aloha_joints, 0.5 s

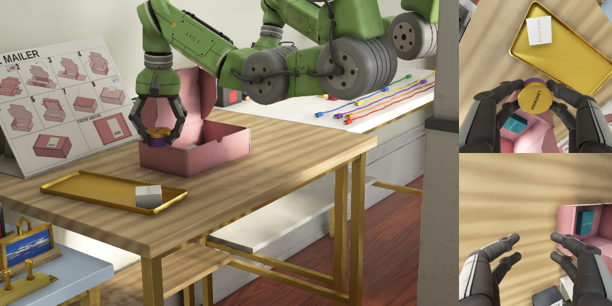R joints 15 11 62 36 80 -146 -38, 570 -240 899, 0 34 -94, 2 94 34, 49, tips 18 -33 146, 18 32 147, -18 33 146, -18 -33 146. L joints -1 -17 84 46 53 -139 -88, 517 189 899, 8 0 -100, 78 62 7, 34, tips 19 24 146, 18 -26 146, -18 -28 147, -18 26 146. Torso joints 671. Base. Camera -559 1241 1316, 61 -73 -29, -77 -63 -3
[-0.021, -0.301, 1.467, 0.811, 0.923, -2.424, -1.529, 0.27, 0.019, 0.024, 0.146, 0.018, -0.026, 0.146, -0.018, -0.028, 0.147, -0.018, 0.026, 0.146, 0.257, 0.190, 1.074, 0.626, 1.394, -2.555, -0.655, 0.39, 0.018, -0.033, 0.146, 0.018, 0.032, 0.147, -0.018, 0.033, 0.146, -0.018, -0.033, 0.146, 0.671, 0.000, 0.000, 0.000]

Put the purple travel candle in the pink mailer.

[-0.121, -0.285, 1.384, 0.914, 0.944, -2.462, -1.965, 0.16, 0.019, 0.018, 0.145, 0.018, -0.017, 0.144, -0.018, -0.017, 0.144, -0.018, 0.016, 0.144, 0.257, 0.191, 1.073, 0.626, 1.394, -2.555, -0.656, 0.40, 0.018, -0.033, 0.147, 0.018, 0.033, 0.147, -0.018, 0.034, 0.147, -0.018, -0.034, 0.147, 0.671, 0.000, 0.000, 0.000]
